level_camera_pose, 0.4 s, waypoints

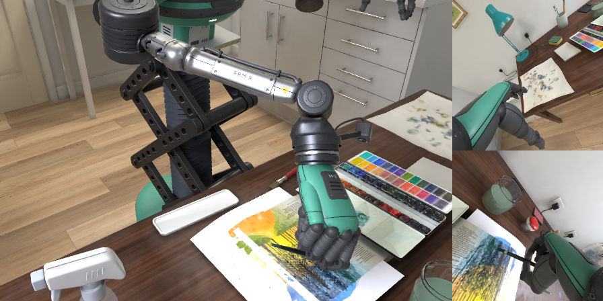R 119 437 385, -32 94 -14, 43 1 -90, 0, tips 18 35 107, 19 53 108, 7 44 67, -10 42 60, -21 40 54. L 420 271 1098, 0 100 0, -72 0 69, 96, tips 15 12 123, 21 -106 124, 4 -106 125, -13 -107 122, -28 -104 102. Base. Camera 1270, 0 55 84, 100 0 0
R530609346468594486543501410000t500500500i500500500m500500500r500500500l500500500 L605568525500600500428500569096t500500500i500500500m500500500r500500500l500500500 B500500500

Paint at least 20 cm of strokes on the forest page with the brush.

R523613354469594485543500410000t500503499i501497498l500501499
